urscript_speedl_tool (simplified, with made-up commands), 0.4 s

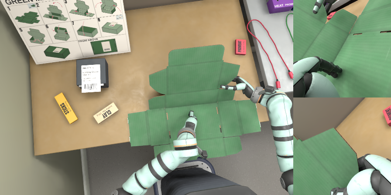R 293 886 228, -100 3 -8, -5 50 86, 18, tips 13 32 105, 18 64 106, 4 63 106. L 171 975 73, 1 100 -3, -32 -2 -95, 81, tips 14 8 104, 18 -89 104, 3 -89 104. Base. Camera 1810, 0 98 20, 100 0 0

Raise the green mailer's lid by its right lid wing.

right: speedl(in_tool([-0.028, -0.084, -0.003, 0.01, 0.05, -0.70]), a=5)
right: rq_move(243)
right: set_thumb([0.001, 0.021, -0.010])
right: set_index([-0.002, -0.016, -0.003])
right: set_middle([0.000, -0.009, -0.003])
left: speedl(in_tool([0.000, 0.000, 0.000, 0.00, 0.00, 0.00]), a=5)
left: rq_move(0)
left: set_thumb([-0.001, 0.004, -0.001])
left: set_index([0.000, 0.000, 0.000])
left: set_middle([0.001, -0.003, 0.001])
set_base([0.000, 0.000, 0.000])
